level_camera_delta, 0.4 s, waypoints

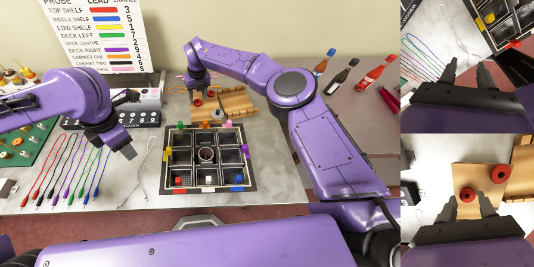R -12 515 518, 0 100 0, 95 0 30, 49. L -208 404 210, 0 100 0, 70 -1 -72, 46. Base. Head -6 57. Camera 621, 0 84 54, 100 0 0

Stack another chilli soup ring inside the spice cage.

R500516499500500500500 L500500500 B500500499 E500500
